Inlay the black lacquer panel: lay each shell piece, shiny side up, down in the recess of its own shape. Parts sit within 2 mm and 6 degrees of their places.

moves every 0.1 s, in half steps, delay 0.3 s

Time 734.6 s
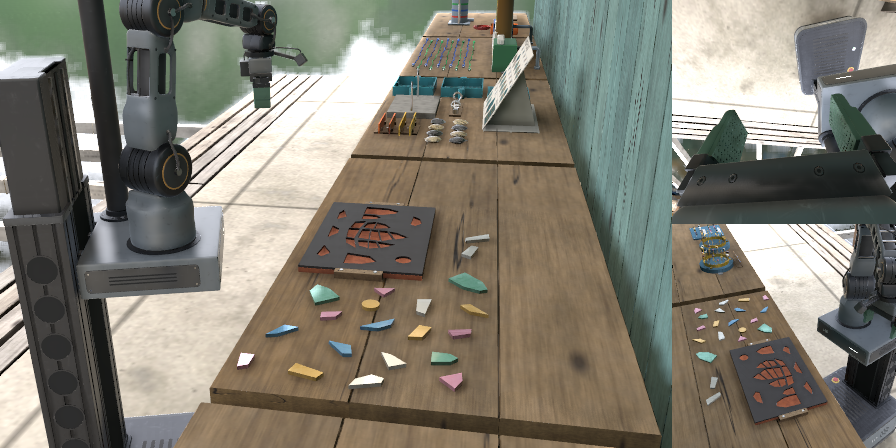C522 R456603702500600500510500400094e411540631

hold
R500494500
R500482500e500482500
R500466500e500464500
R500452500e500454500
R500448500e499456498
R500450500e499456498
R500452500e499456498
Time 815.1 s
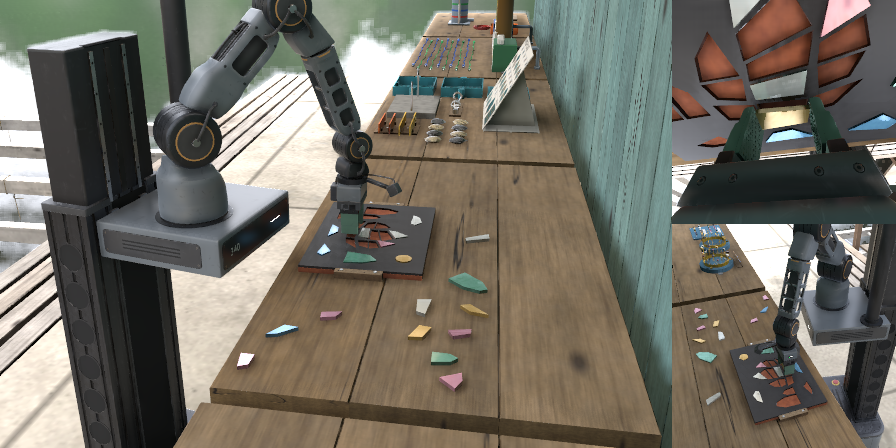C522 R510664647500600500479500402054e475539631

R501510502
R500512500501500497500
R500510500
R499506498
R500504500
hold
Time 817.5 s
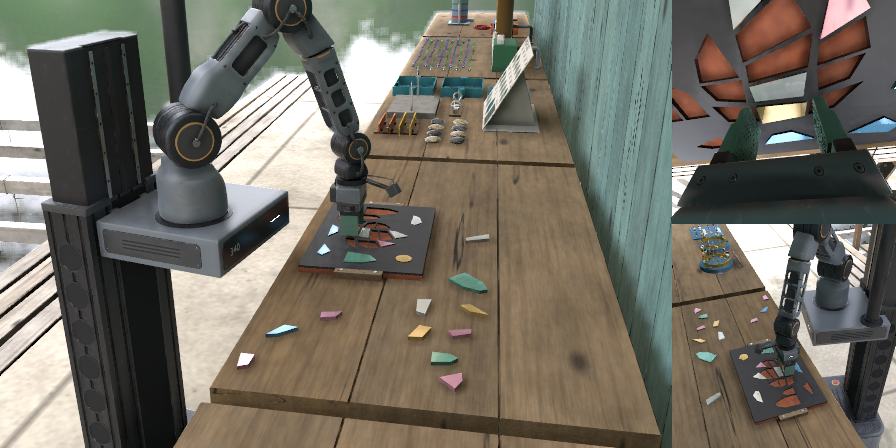C522 R510663645502600500480501402061e474537628

R497498377498476501500
R491500374498476501493
R486500375498476501500
R481500373498478501493
R475500375498480501500
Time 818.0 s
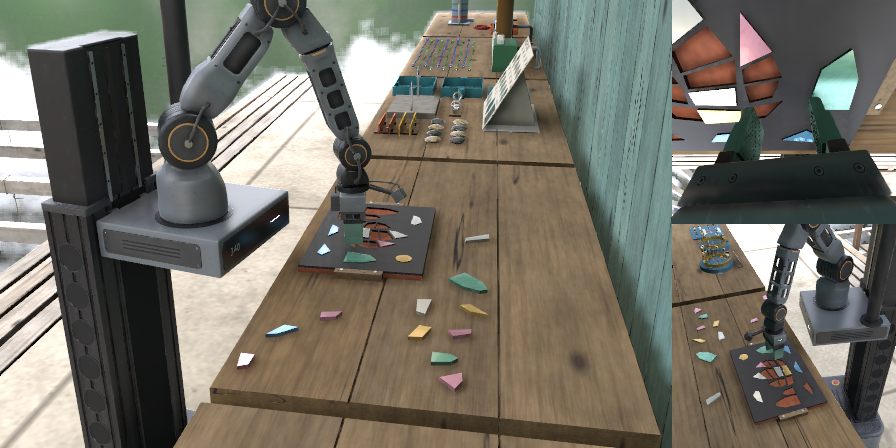C522 R510661619502600501499501400050e474534612

R464500377498480501494
R459500380498480501500
R451500382498478501500
R444500386498478501500
R437500391500478500500
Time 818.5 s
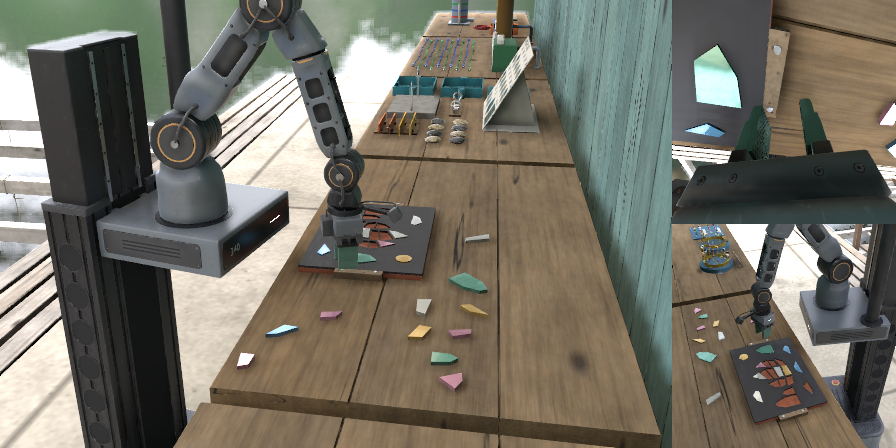C522 R504661590501600501517501401034e472533597

R434500393500478500500
R435500402498478501500
R438502414498480501500
R444506429498482501500
R455510443498486501500
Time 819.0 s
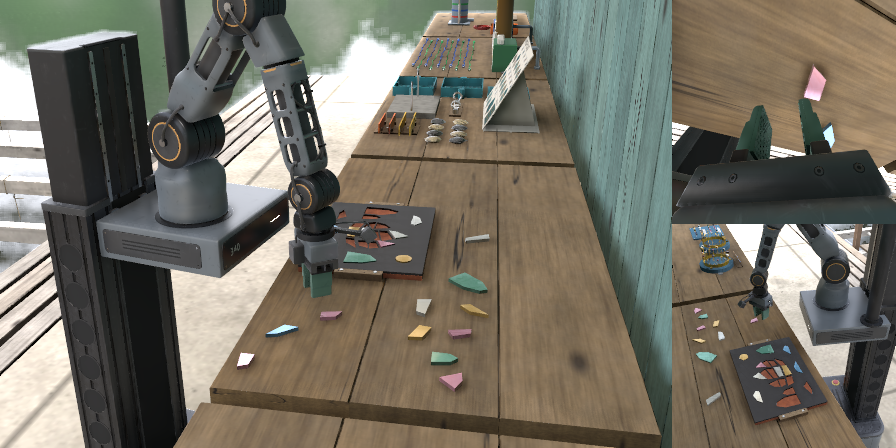C522 R487661558501600501538501407034e461533577

R473516463498490501500
R487520482
R496516493498498501500
hold
hold
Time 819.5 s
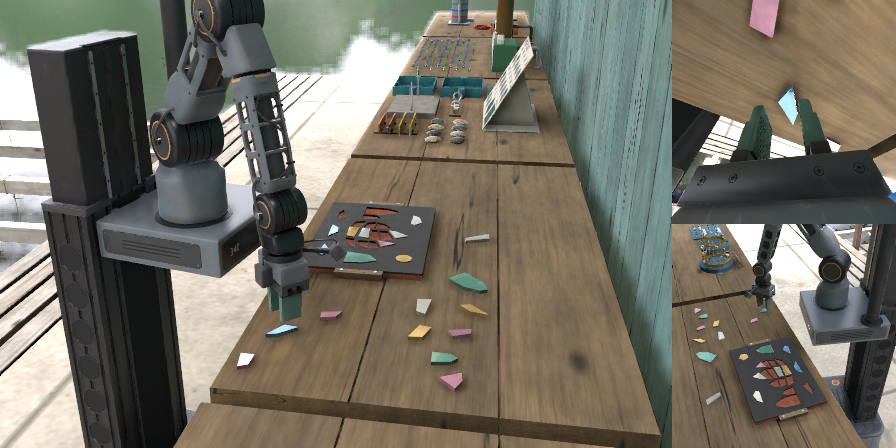C522 R476663543500600501549500413034e457536568

hold
R500510500500500500494
R500520500
R500522500
R500518500
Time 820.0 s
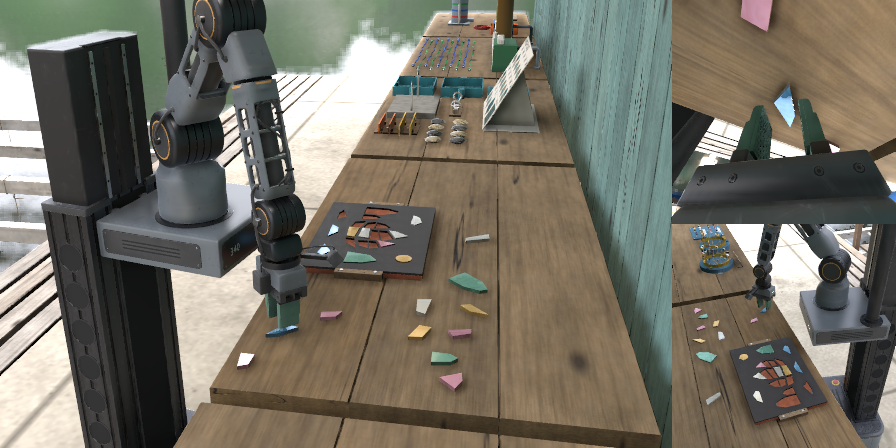C522 R475665543500600500550500413034e457536568

R500512500
R500508500
hold
hold
R500500500500500500493
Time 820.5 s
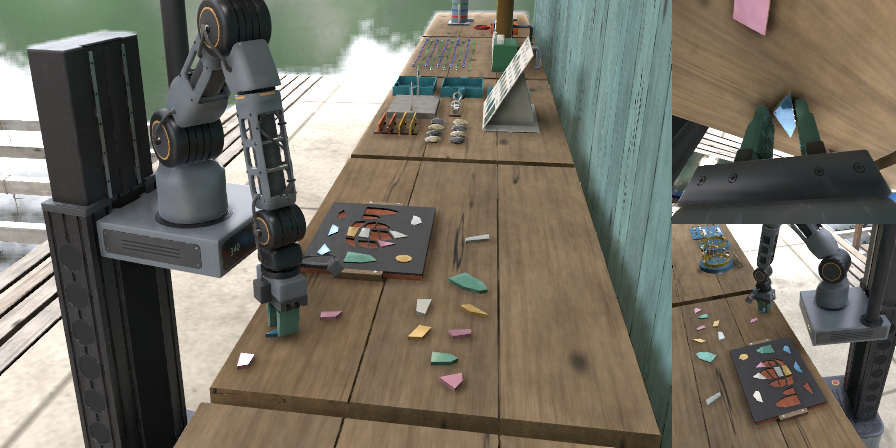C522 R475670543500600500550500413028e460540564

hold
hold
hold
R500500500500500500493
hold
R500500500500500500493
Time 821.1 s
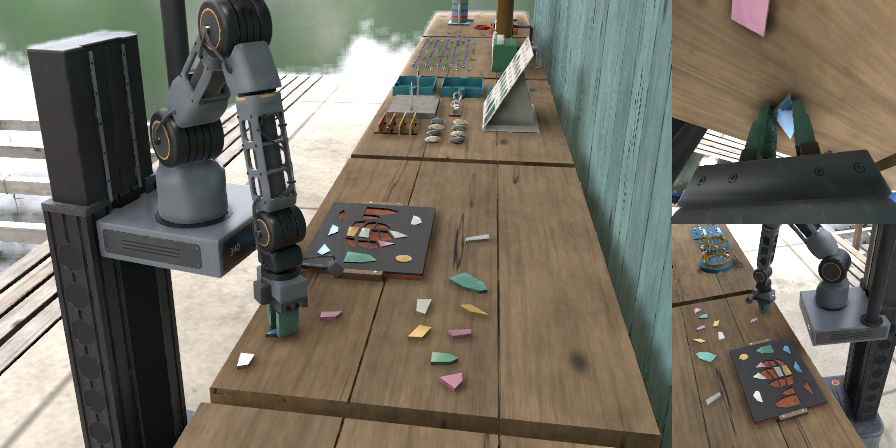C522 R475670543500600500550500413021e460540564

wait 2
R501478502
R504458510500506500500
R516448537500522500500
R532454567500540500500
R544472595500552500500
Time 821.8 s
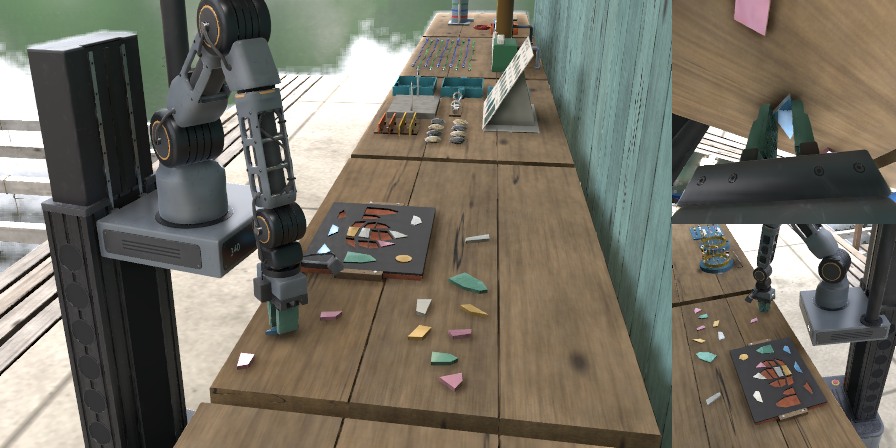C522 R476667543500600500549500413020e459539565

R549490611500560500500
R551500617500562500500
R550502620502560499500
R548500621502558499500
R544500621502556499500
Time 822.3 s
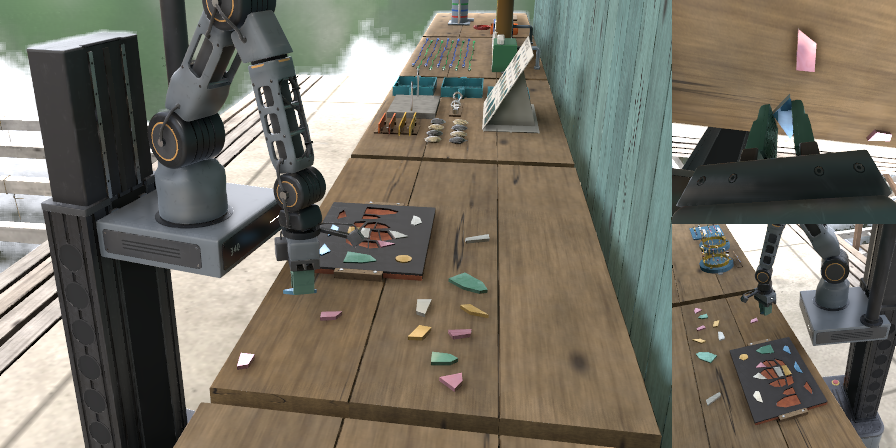C522 R487659567500600499505499400020e462530584

R540500623502554499500
R534502624502554499500
R531502627502554499500
R526500627502554499500
R520500628502556499500
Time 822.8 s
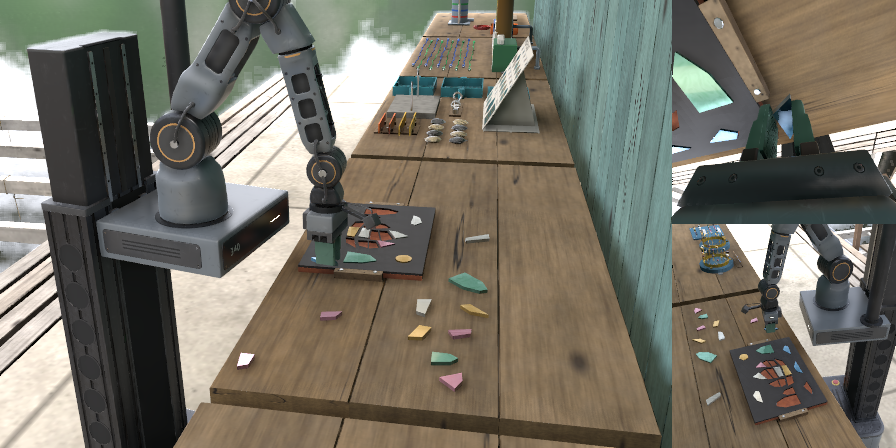C522 R497659596500600499461499408020e468530599

R516502629500558500500
R514502630501558502500
R511500629503560501500
R507500630502564499500
R504502629502564499500
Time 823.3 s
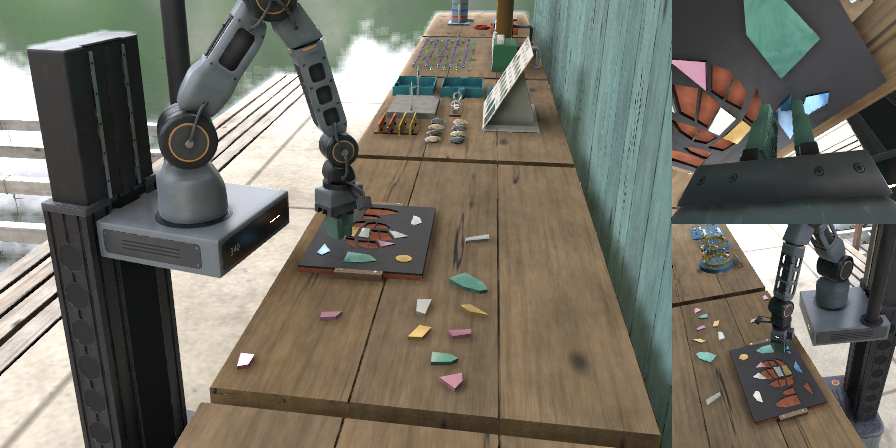C522 R503659632500600499418499442020e470533622

R504502622502562499500
R504502610502558499500
R504506591500552500500
R503514573500542500500
R503520547500526500500
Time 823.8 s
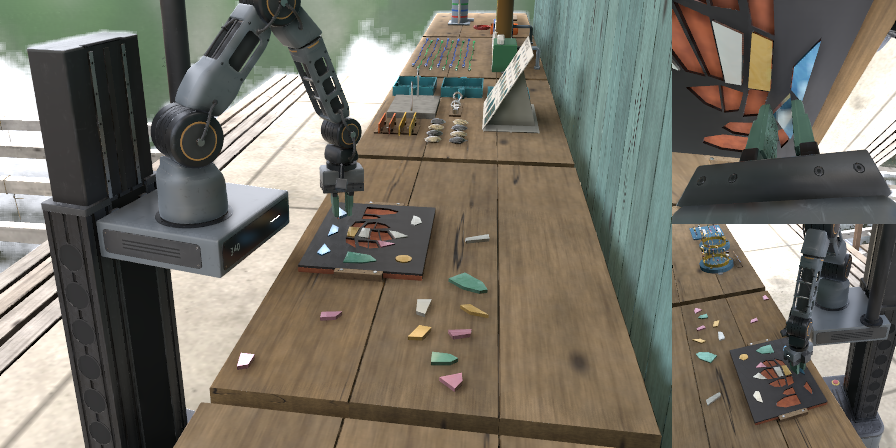C522 R504659664500600500400500494020e468537638

R501524525502514499500
hold
R500506500
hold
hold
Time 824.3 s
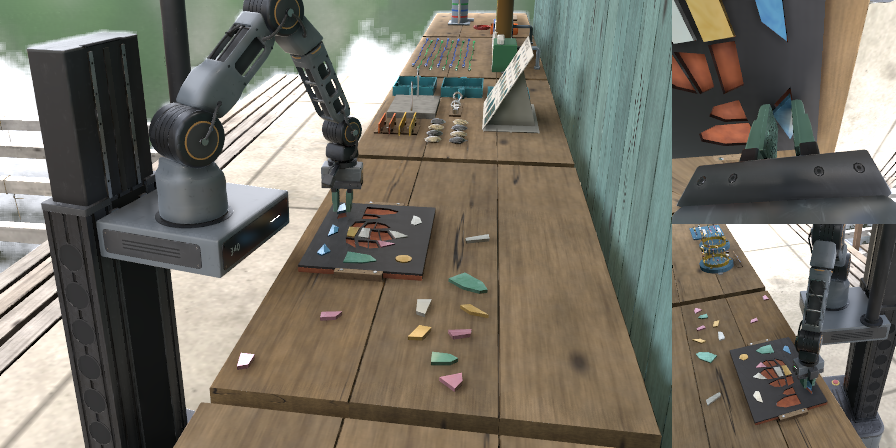C522 R505664675500600500401500516020e470543645

R500506500
R501510502
R501512502500498500500
R500510500
R500508500
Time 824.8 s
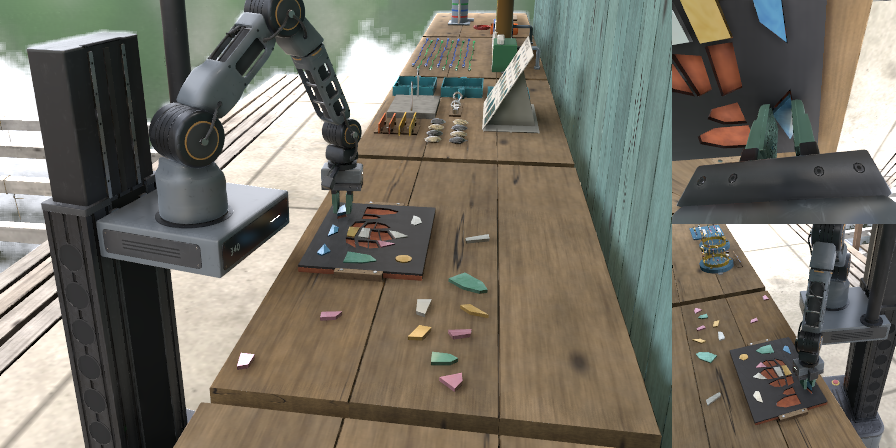C522 R505665675500600500401500516020e471544645

R500506500
hold
hold
hold
R500500500500500500510
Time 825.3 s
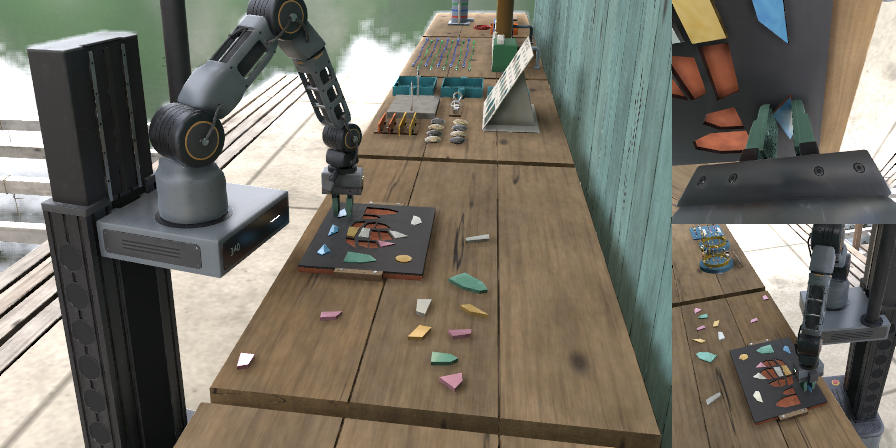C522 R505667675500600500401500515020e471545646

R500500500500500500508
hold
hold
hold
hold
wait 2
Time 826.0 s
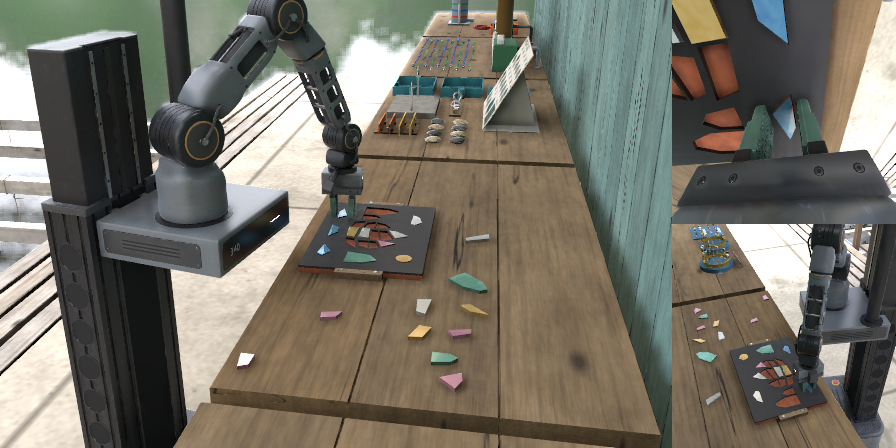C522 R505667675500600500401500515028e471545646

R500492500
R498484497
R498474485500494500500
R498472466500486500506
R496478432501472502500
R493490401501458502500
R492496380500448500500
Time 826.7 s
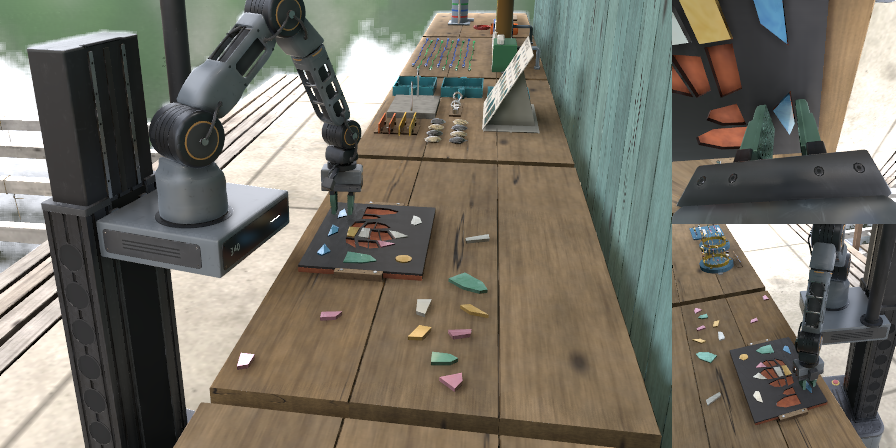C522 R505663673500600500401500512028e469541643

R491498371500444500500
R491500367500442500500
R491500367500442500500
R491500367497442499500
R491500367497442499500
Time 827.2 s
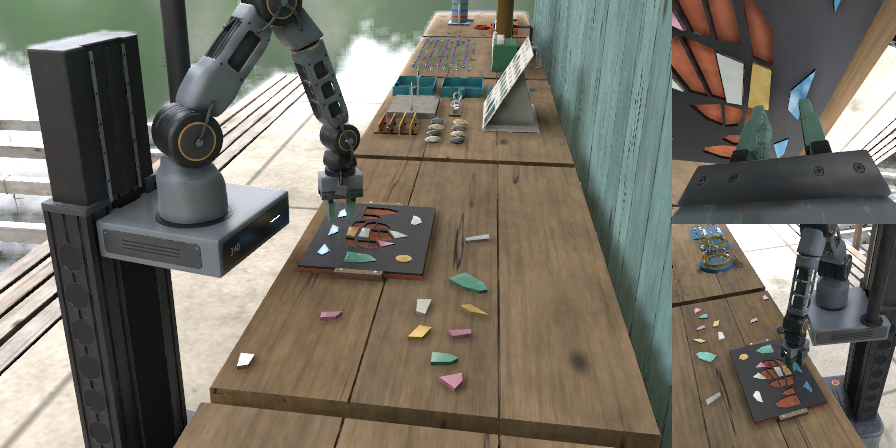C522 R503661645500600501404500472034e470534627

R491500367500442500500
R491500367500442500500
R491500367498442501500
R490500365498442501500
R492500364500442500500
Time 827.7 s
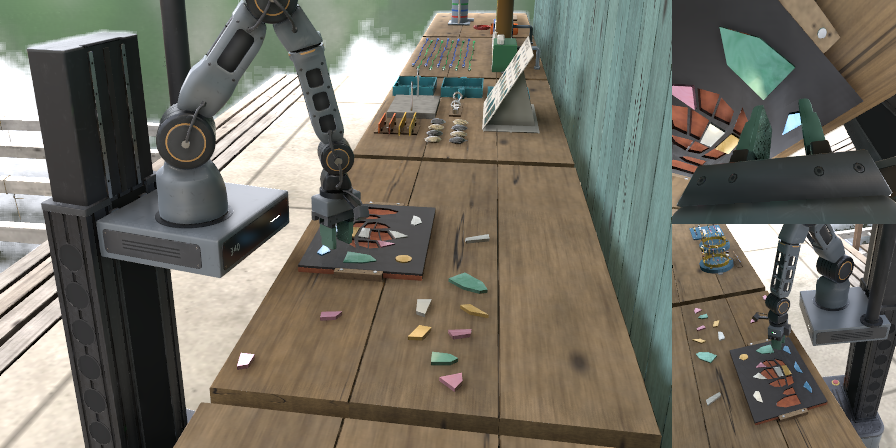C522 R500661611500600501431501428034e471532607

R493500366499442498500
R494502375497446499500
R493502385498450501500
R495504400498458501500
R497510419499466498500
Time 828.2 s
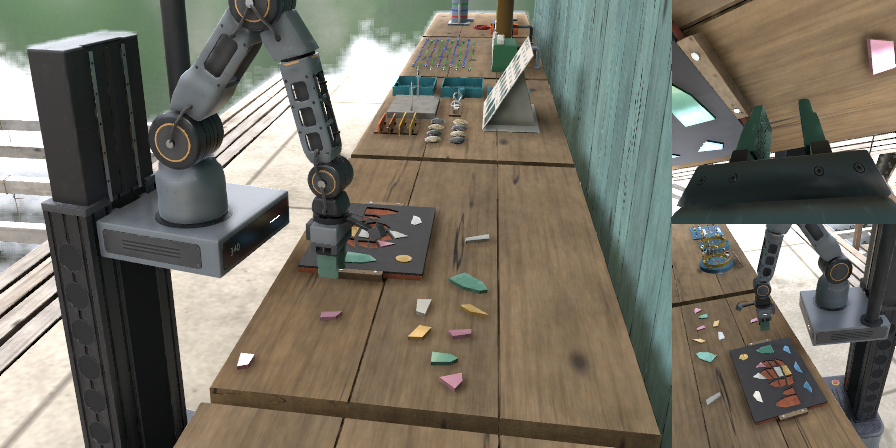C522 R498661579500600501471501404034e469532591

R499518449497478499500
R499522472498488501500
hold
R501506497
hold
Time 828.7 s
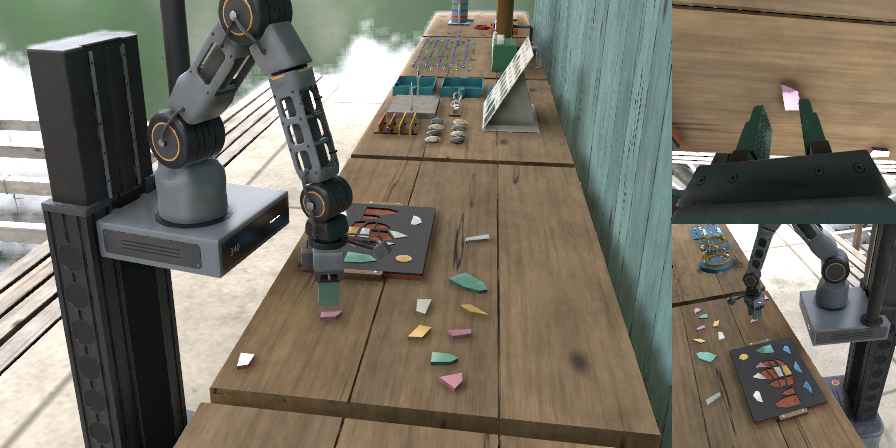C522 R496664556500600500506500400034e468537577

R500500500
R500500500500500500493
R500510500
R500520500
R500522500
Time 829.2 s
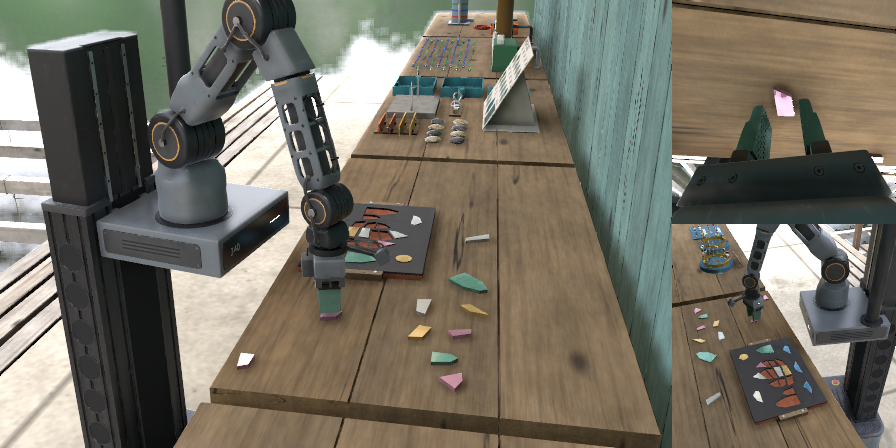C522 R496665555500600500507500400034e469538576

R500516500
R500512500
R500508500
hold
hold
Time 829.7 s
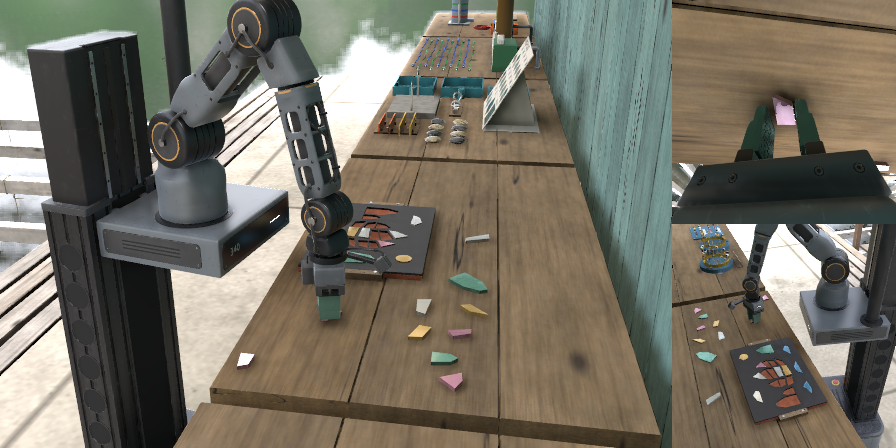C522 R496669555500600500507500400027e471540574

R500500500500500500493
hold
hold
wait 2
R500500500500500500493
hold
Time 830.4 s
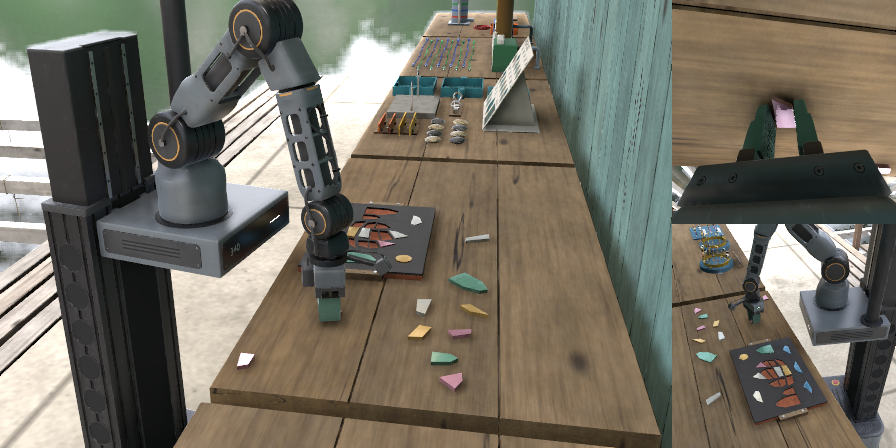C522 R496670555500600500507500400021e472541574

R500500500500500500493
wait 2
R502476503500502500500
R504454514500508500500
R511448549500530500500
R521458588500552500500
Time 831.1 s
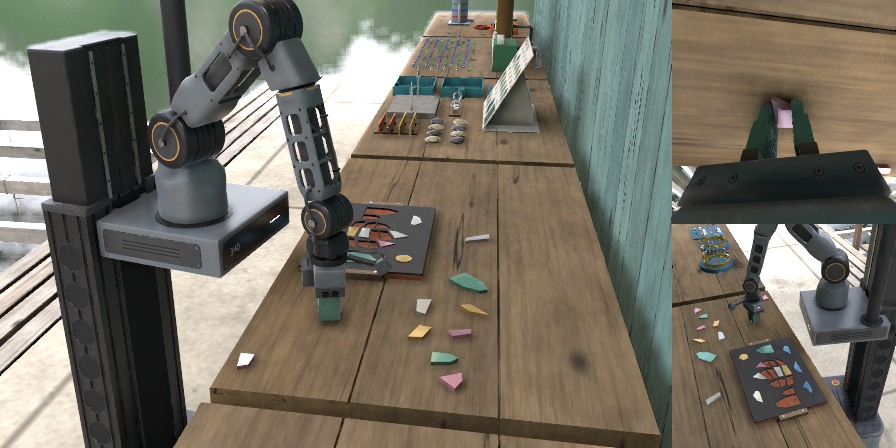C522 R496670555500600500507500400020e472541574

R531476615500568500500
R533490630500578500500
R533500634500582500500
R533502637502584499500
R533502637502582499500
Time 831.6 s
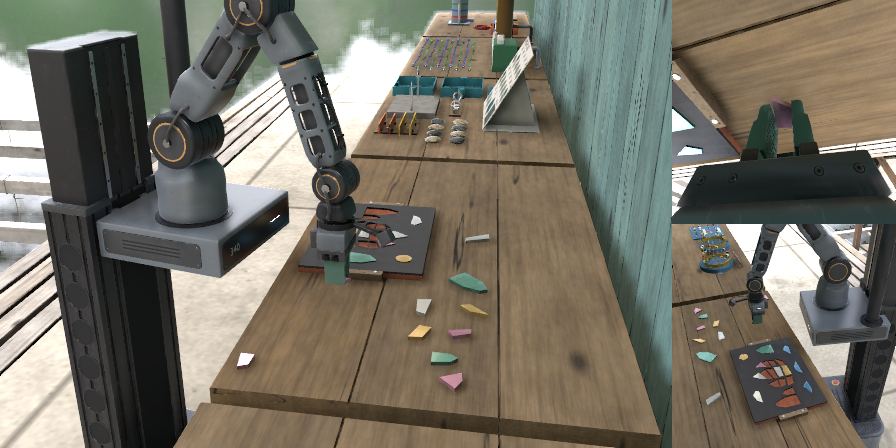C522 R501659574500600499468499405020e468533587

R533500634502582499500
R533500630502578499500
R530502622502574499500
R526508604500562500500
R522512582500550500500
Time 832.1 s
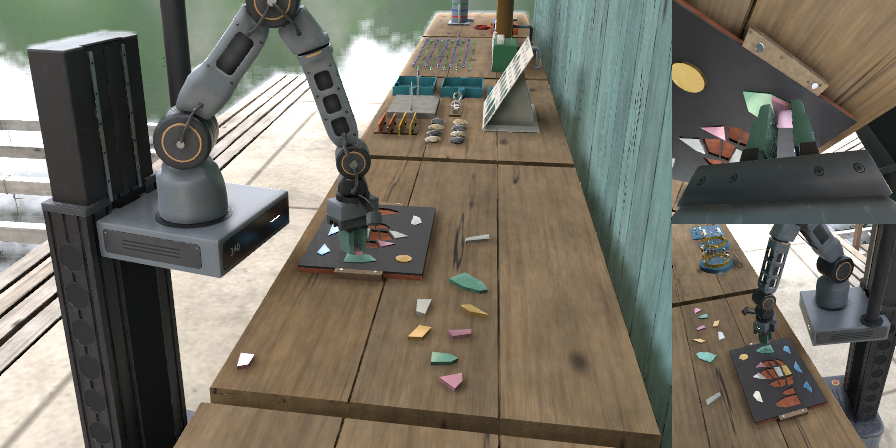C522 R511659613500600499409500458020e474533611

R514520553503534501500
R508524528502518499500
R502518511
R502506503500502500500
R500500500
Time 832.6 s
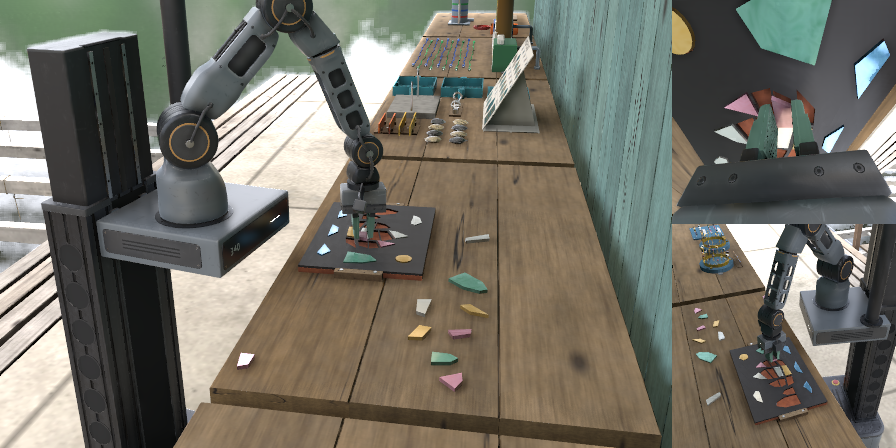C522 R515663631500600500400500495020e478538621

hold
hold
R500504500
R503508501500502500500
R503512501
R500510500
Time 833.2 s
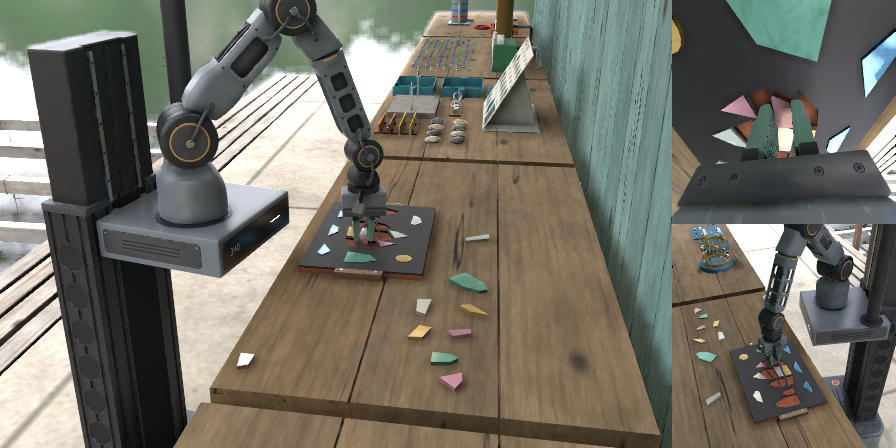C522 R516664632500600500400500496020e478539622

R497508499
R500506500
hold
hold
R500500500
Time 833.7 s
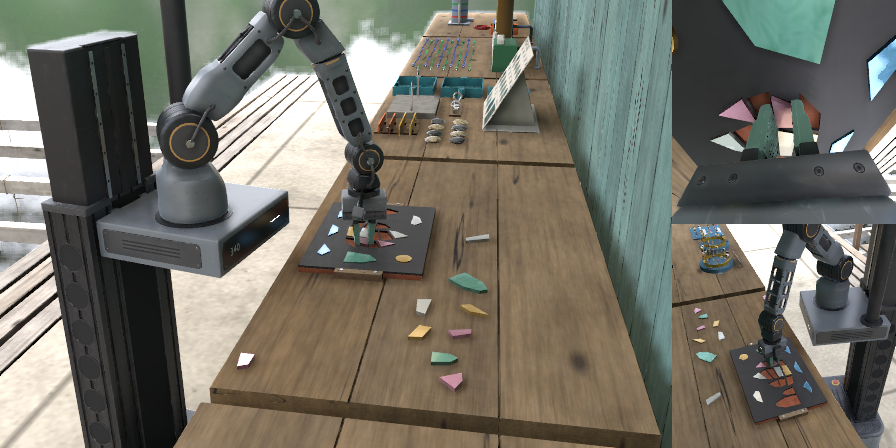C522 R516666632500600500400500497020e480541622

hold
R500500500500500500510
R500500500500500500507
hold
hold
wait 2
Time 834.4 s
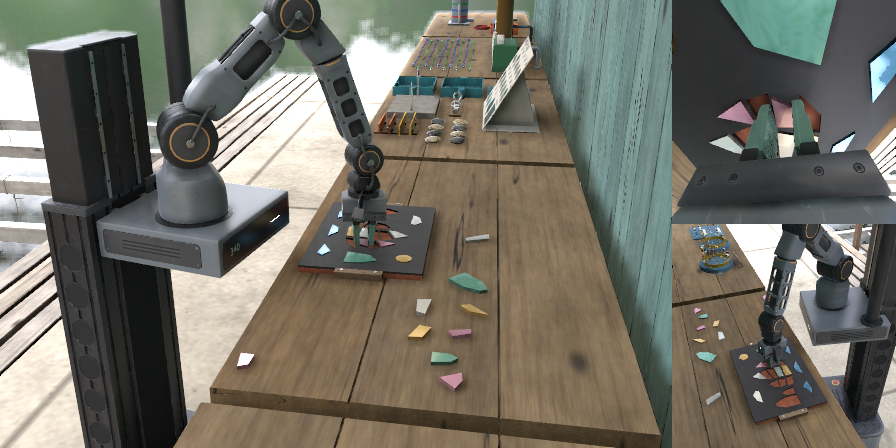C522 R516667632500600500400500497025e480541622

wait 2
R500492500
R501484497
R503474486500498500500
R508472467500496500524
R516480434500492500500
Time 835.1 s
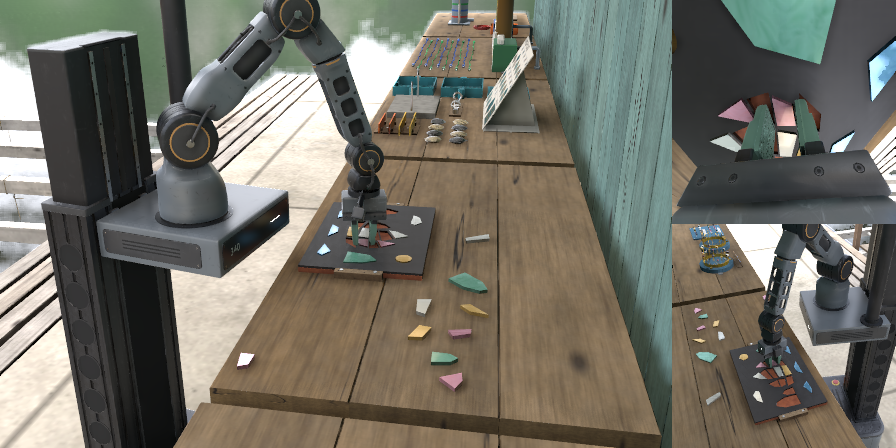C522 R516666632500600500400500497027e480541622

R523492404500488500500
R529498383500486500500
R530498373500486500500
R531500371500486500500
R533500370500484500500
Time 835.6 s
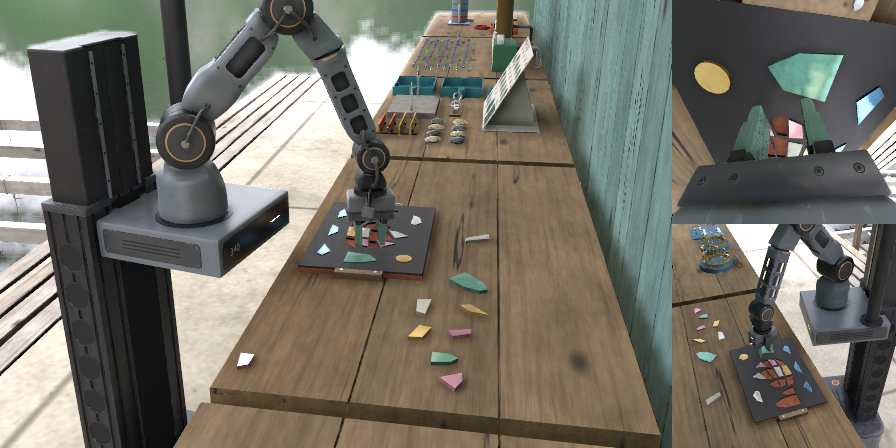C522 R520661613500600500401500489047e479538611

R531502371500484500500
R531500371499484498500
R531502371497484499500
R533502370498484501500
R533502370498486501500
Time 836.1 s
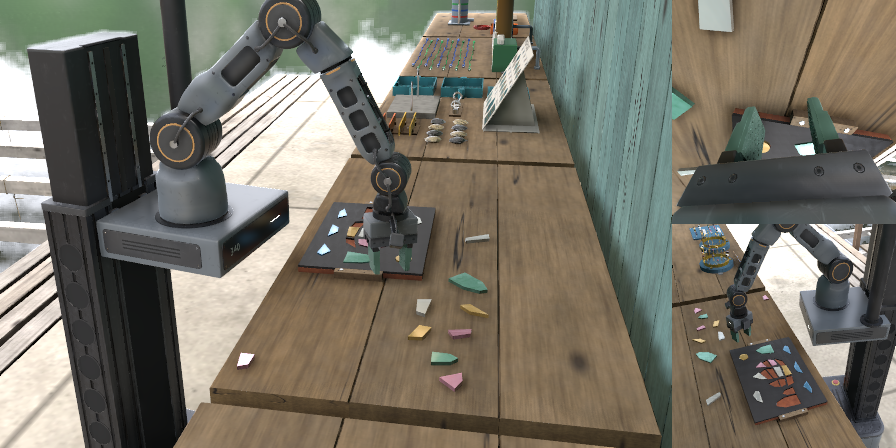C522 R527661582500600501403500477051e481541596

R532500368500486500500
R533500370499484498500
R533502370499484498500
R533502370498484501500
R532502372498486501500
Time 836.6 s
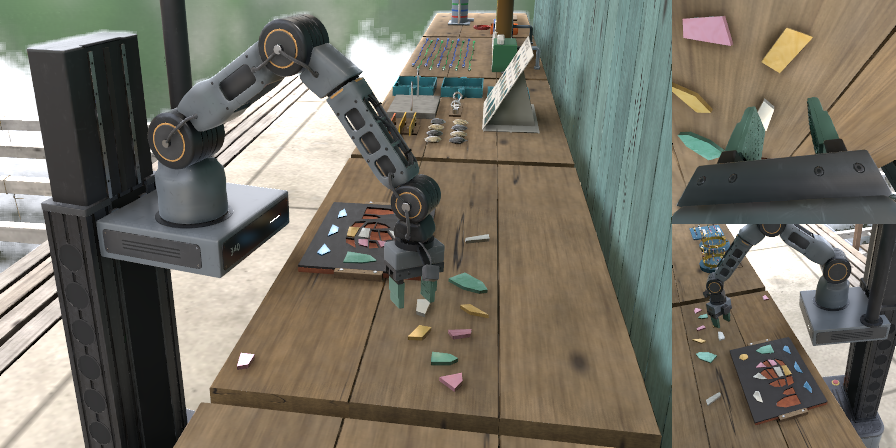C522 R536661545500600501407500463051e483552575

R531500378499486498500
R528502389499488498500
R524504405499490498500
R521510424498490501500
R515516451
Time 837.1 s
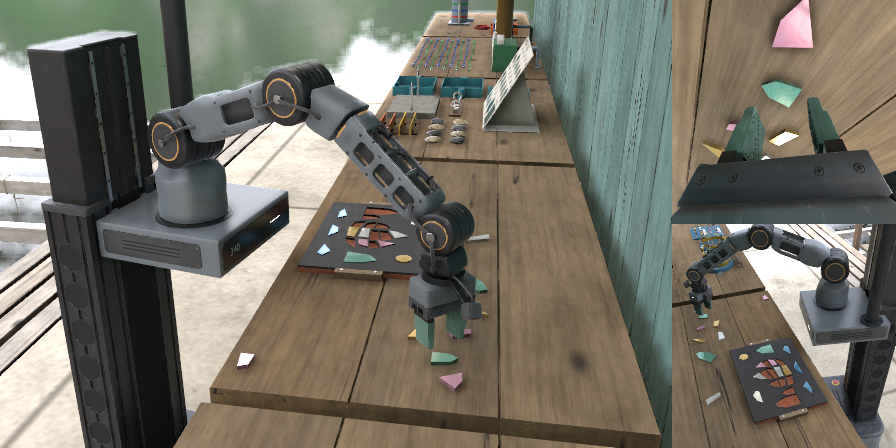C522 R543661513500600501413500451051e485572560

R508520474
R504514491499498498500
hold
hold
hold
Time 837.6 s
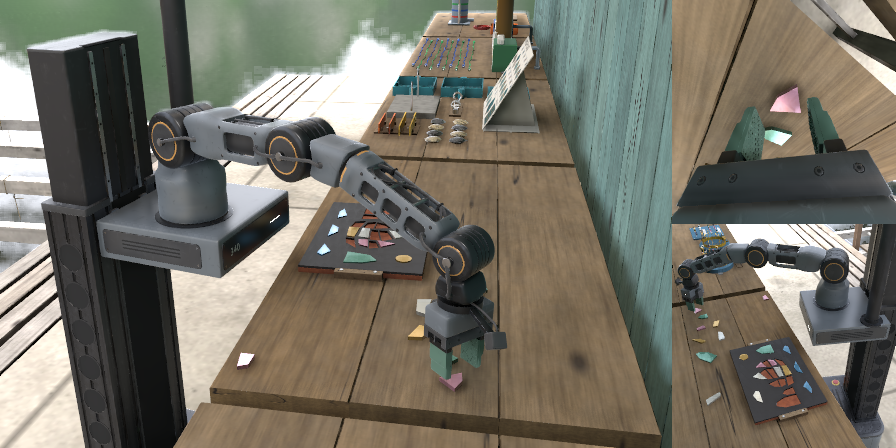C522 R546664501499600500415500447051e486590555

hold
R500510500500502500494
R498520501
R498524501
R500518500
R500512500
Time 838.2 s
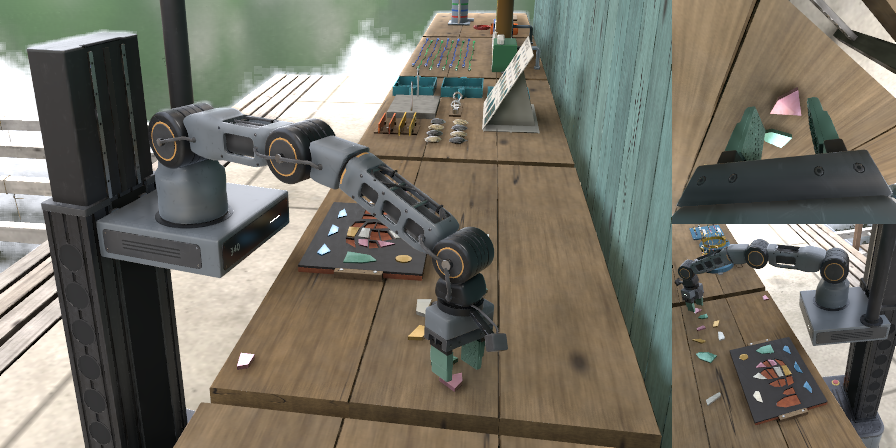C522 R546665501500600500415500447051e486591555

R500508500
hold
hold
R500500500500500500493
hold
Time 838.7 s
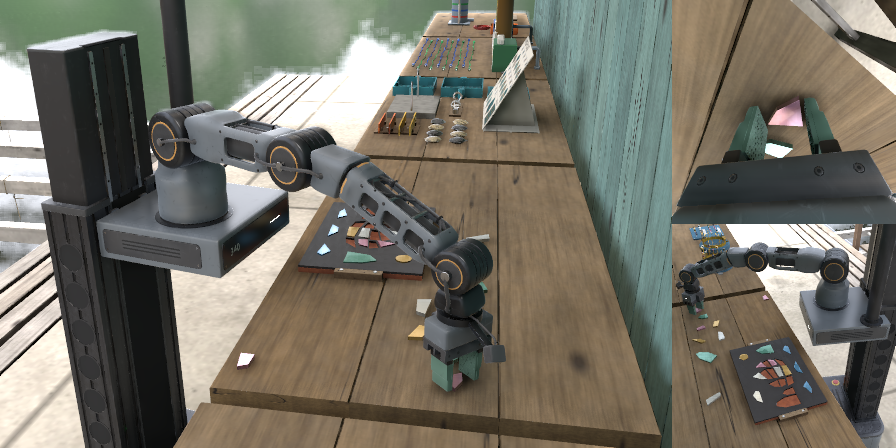C522 R546669501500600500415500447045e486594555

hold
hold
R500500500500500500493
hold
R500500500500500500493
hold
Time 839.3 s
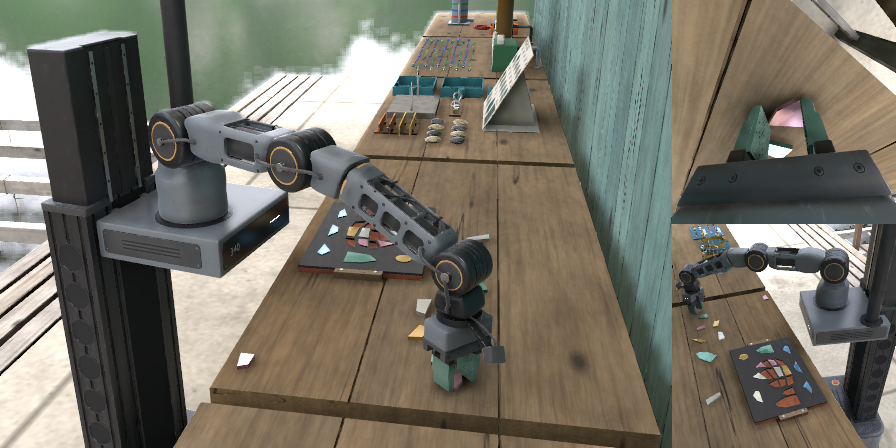C522 R546670501500600500415500447037e486594555

hold
R500476500
R501454506500498500500
R498450534500492500500
R491462566500486500500
R488474594500482500500
R484486615501478502500
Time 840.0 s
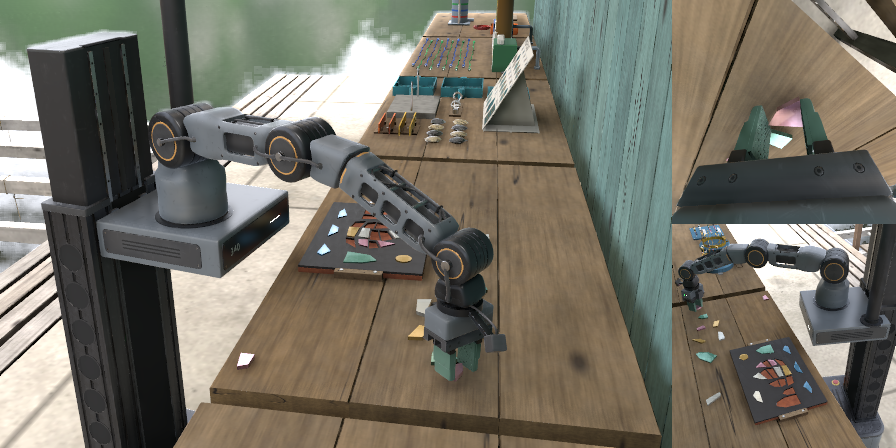C522 R546663504500600500416500445036e486585557

R482498631501476502500
R482500635501476502500
R479500635503474501500
R481500634503474501500
R481502634501474502500
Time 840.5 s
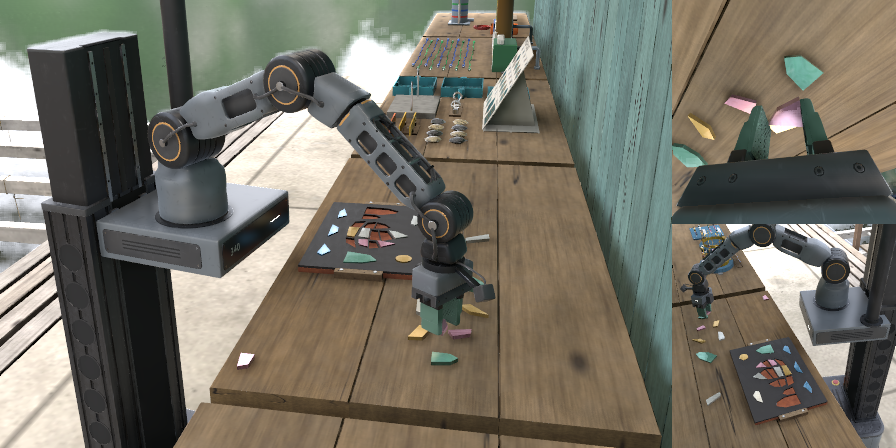C522 R542659533500600499428500430036e485559571

R483500633500474500500
R483500633500474500500
R483500633501474502500
R483502633501474502500
R483500633503476501500
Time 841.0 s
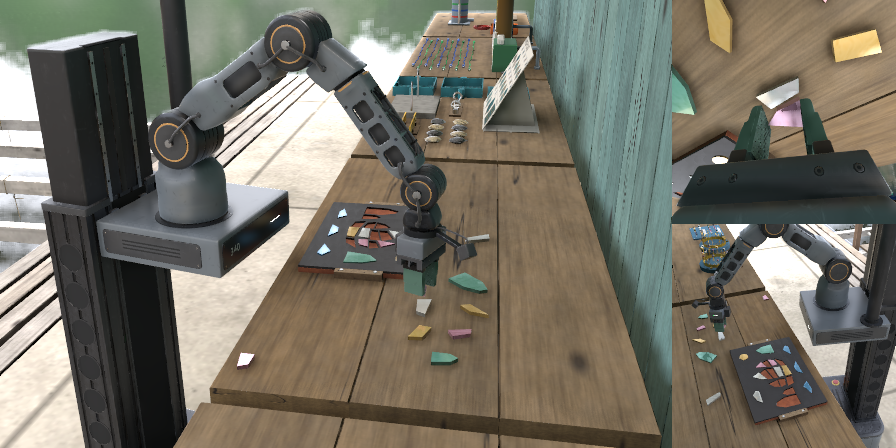C522 R538659565500600499445500417036e485549584

R483500633503476501500
R484500634500474500500
R486500633500474500500
R485500632503474501500
R485500632503474501500
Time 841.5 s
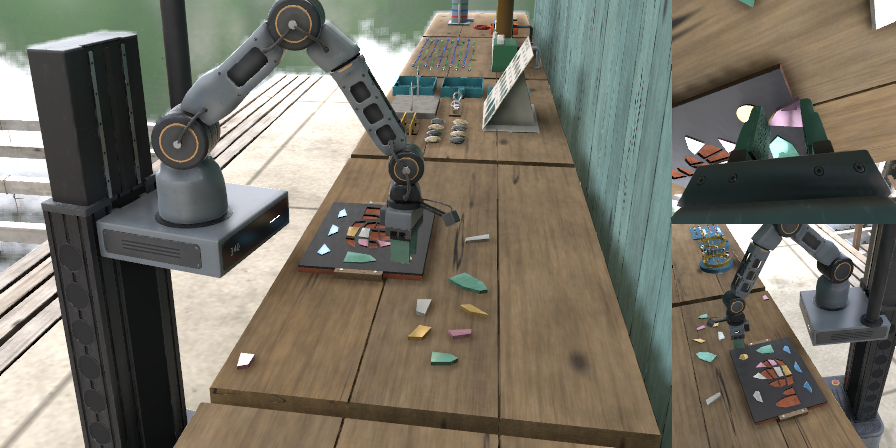C522 R534659603500600499468499405036e483542606

R485502632500474500500
R485502629500476500500
R485502622501478502500
R489504605501480502500
R492510587502484499500
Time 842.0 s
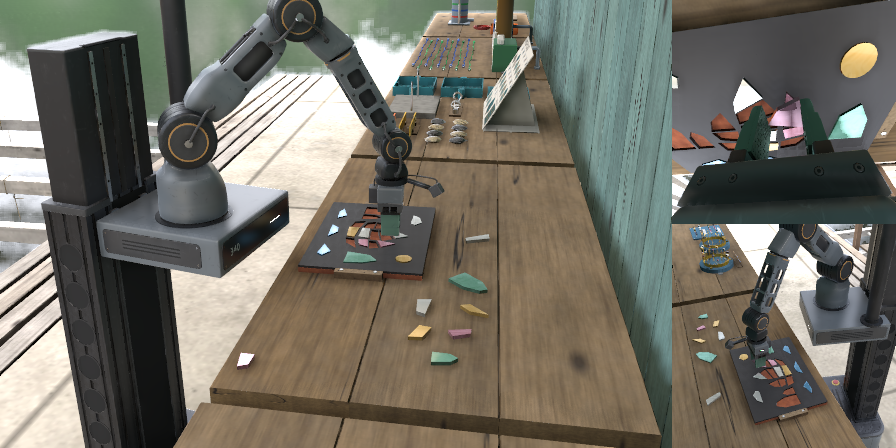C522 R530660637500600499490499400036e481542623

R494516560502488499500
R497522533
R499520514501498502500
hold
hold
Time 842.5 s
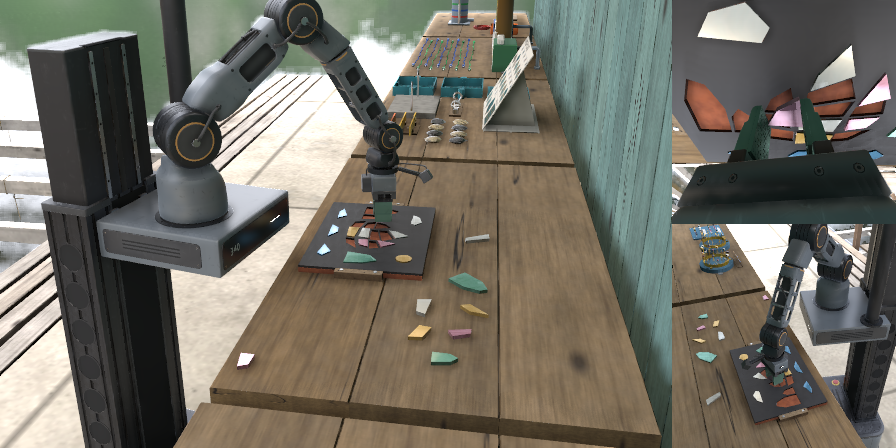C522 R527663657500600500503500400036e481546634

R499500498
hold
R500504500
R499508498
R497510499
R499510498
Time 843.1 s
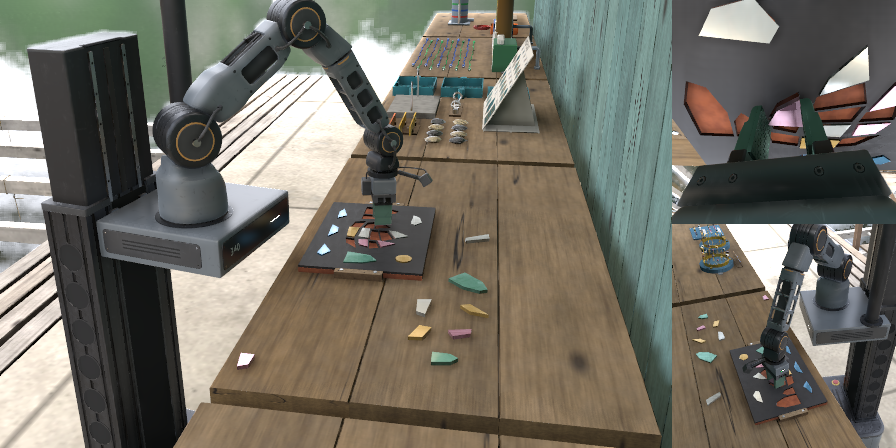C522 R528664658500600500503500400036e482547635

R500508500
R500506500
R500504500
R500502500500500500504
hold
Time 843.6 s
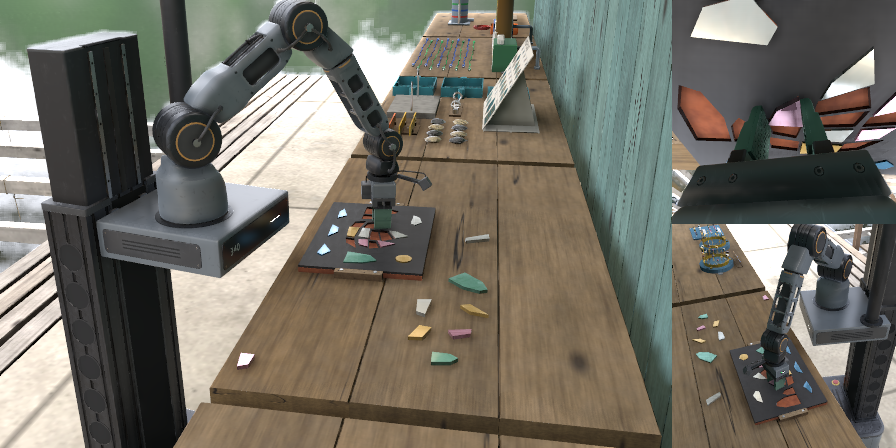C522 R527666657500600500503500400037e482548635

hold
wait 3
R500500500500500500510
R500500500500500500507
hold
hold
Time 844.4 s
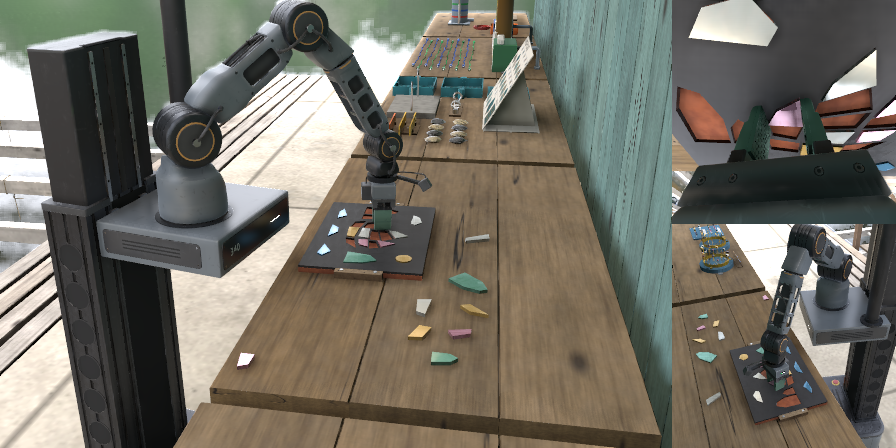C522 R527667658500600500503500400045e483549635

hold
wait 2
R500492500
R501482497
R499474484500498500500
R502472466500492500493
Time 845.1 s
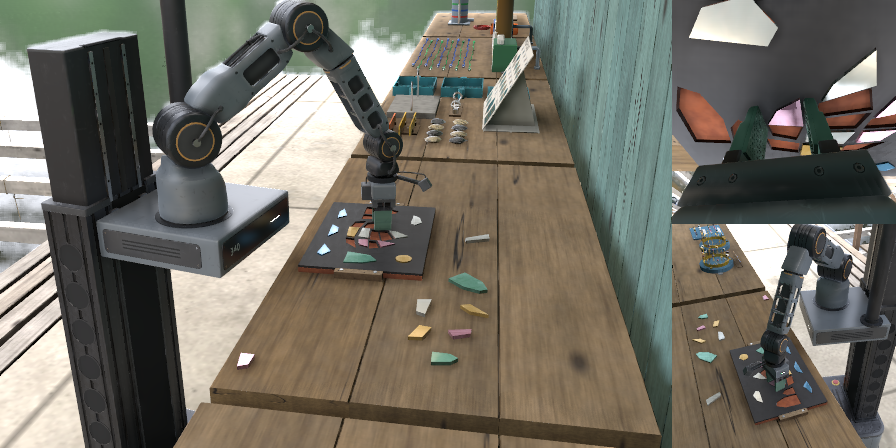C522 R527667658500600500503500400044e483549635

R506480433500484500500
R508490401500478500500
R510498379500472500500
R509498370500470500493
R510500367500470500500
